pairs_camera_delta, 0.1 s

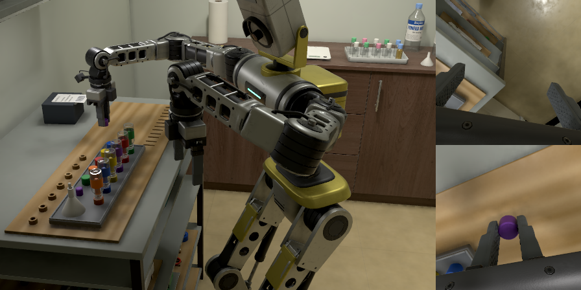R -369 -79 1662, -1 89 45, 27 -43 86, 24. L -67 48 1130, -1 90 45, 39 41 -82, 110. Base. Camera 1607, 1 -90 -45

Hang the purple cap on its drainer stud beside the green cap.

R: position x=+1 y=+21 z=-50 rotation rx=-0.3 ry=-3.5 rz=-1.8 grip=-4 | L: position x=+0 y=-1 z=+0 | base forward=+0 left=+0 turn_left=+0.0
